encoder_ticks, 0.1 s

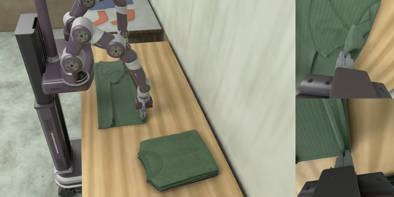R joints 6 22 85 50 0 23 -97, 400 -227 852, 0 0 -100, 100 0 0, 5. L joints 10 34 32 112 0 3 91, 351 238 916, 0 0 -100, 98 19 0, 5. Torso joints 821. Base. Camera 168 -1293 1955, 17 73 -67, 98 -20 4
2121,2304,3011,2613,2049,2313,950,5,2158,2434,2411,3317,2052,2080,3082,5,821,0,0,2048

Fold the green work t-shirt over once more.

2122,2298,3022,2623,2048,2298,949,6,2167,2435,2456,3344,2046,2008,3136,6,821,0,0,2048
